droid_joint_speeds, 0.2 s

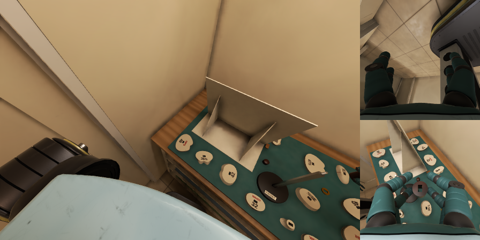R joints 5 30 49 122 84 -115 52, 388 -378 1147, 55 57 -62, 73 -69 2, 26, tips 19 -21 131, 19 21 131, -19 22 131, -19 -22 131. L joints -7 21 -86 24 -83 20 -59, -78 289 504, -42 -12 -90, 62 -76 -19, 112, tips 19 66 131, 19 -66 131, -19 -66 131, -19 66 131. Torso joints 782. Base. Head 25 53. Camera 118 30 1474, 54 25 -80, 42 -91 0

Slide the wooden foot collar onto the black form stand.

[-0.24, 0.47, -0.22, -0.12, 0.75, 0.18, -0.18, 0.76, 0.000, 0.000, 0.000, 0.000, 0.000, 0.000, 0.000, 0.000, 0.000, 0.000, 0.002, -0.006, 0.00, -0.02, 0.02, -0.03, 0.02, 0.01, -0.04, 0.00, 0.000, 0.000, 0.000, 0.000, 0.000, 0.000, 0.000, 0.000, 0.000, 0.000, 0.000, 0.000, 0.001, 0.000, 0.000, 0.00, 0.00, 0.00]
